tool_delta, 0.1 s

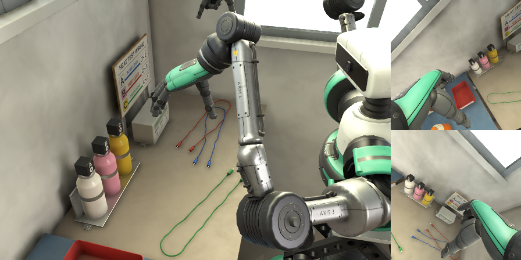R 67 381 1103, 0 100 0, -97 0 26, 72, tips 15 -12 123, 15 105 124, 6 44 75, -10 40 66, -21 39 60. L -21 421 628, 0 100 0, 97 0 -26, 96, tips 15 12 123, 21 -106 124, 4 -106 125, -13 -107 122, -28 -104 102. Base. Camera 989, 0 60 80, 100 0 0

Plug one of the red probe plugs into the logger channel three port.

R501500499500500500499t500500500i500500500m500499500r500500500l500500500 L499500500 B532506540
